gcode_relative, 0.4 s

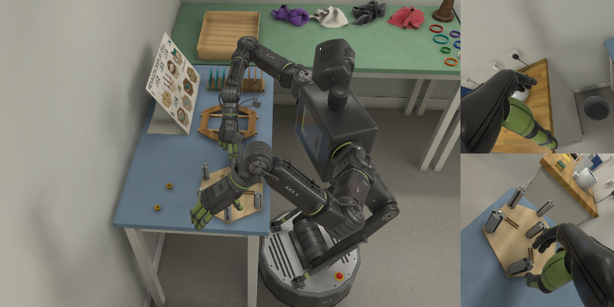R 355 -139 970, 3 3 -100, 33 94 4, 45, tips 14 17 124, 23 77 125, 7 77 125, -10 40 66, -22 40 59. L 523 340 1287, -1 0 -100, -100 0 1, 96, tips 15 12 123, 21 -106 124, 4 -106 125, -13 -107 122, -28 -104 102. Base. Camera 628 951 2207, -15 -65 -75, -96 26 -3

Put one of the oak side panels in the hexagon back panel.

T1 G91 G1 X-5.4 Y-25.7 Z13.0 A-0.1 B0.1 C-4.5 S22.3
T1 M100 (thumb) 0.9 11.9 0.0
T1 M100 (index) 0.1 -12.0 0.0
T1 M100 (middle) 0.0 -12.6 0.0
T2 G91 G1 X0.3 Y0.4 Z-0.2
